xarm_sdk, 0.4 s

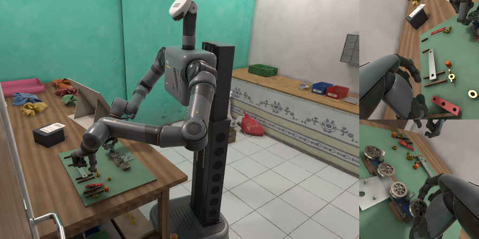R 448 -43 828, 1 0 -100, 78 62 0, 19, tips 16 22 108, 26 70 108, 6 44 64, -13 42 57. L 572 201 877, 0 0 -100, -55 83 0, 13, tips 18 -26 108, 26 -66 109, 6 -44 75, -13 -40 67. Base. Camera 569 1180 1511, -35 -85 -40, -93 37 3
right.set_servo_cartesian([447.7, -42.9, 828.3, 179.7, 0.2, 128.6])
right.set_gripper_position(165)
right.move_thumb(16.4, 21.9, 107.6)
right.move_index(26.1, 69.7, 108.3)
right.move_middle(5.6, 44.4, 64.0)
right.move_ring(-13.5, 41.9, 57.0)
left.set_servo_cartesian([572.0, 201.2, 877.1, 179.8, 0.1, -146.4])
left.set_gripper_position(113)
left.move_thumb(17.6, -25.8, 107.5)
left.move_index(25.7, -66.3, 108.8)
left.move_middle(5.6, -44.0, 75.2)
left.move_ring(-13.1, -39.9, 66.8)
base.move(0.0, 0.0, 0.0)

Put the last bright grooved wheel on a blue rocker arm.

right.set_servo_cartesian([447.0, -43.0, 823.2, 179.7, 0.2, 128.6])
right.set_gripper_position(31)
right.move_thumb(17.4, 26.6, 106.3)
right.move_index(25.6, 64.8, 106.6)
right.move_ring(-13.3, 41.6, 57.3)
left.move_thumb(17.4, -25.3, 108.0)
left.move_index(25.6, -66.2, 108.7)
left.move_middle(5.6, -44.1, 75.3)
left.move_ring(-13.2, -39.8, 66.7)
